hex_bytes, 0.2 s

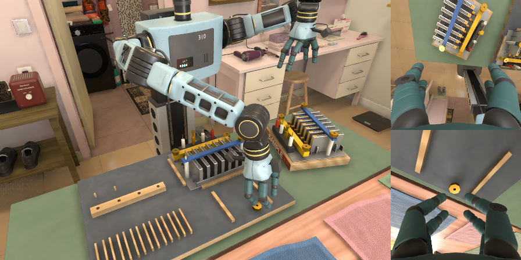R 164 531 470, 20 97 -13, 54 0 84, 31, tips 19 -24 131, 19 23 131, -19 23 131, -19 -23 131. L 343 315 875, 0 100 0, -85 0 -53, 112, tips 19 66 131, 19 -66 131, -19 -66 131, -19 66 131. Base. Camera 607, -2 56 83, 100 3 0

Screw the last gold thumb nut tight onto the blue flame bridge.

7F97FA8317FF7F680CBA58008008008008008008008008008008008007FB8007FE800800800000800800800800800800800800800800800800800800800
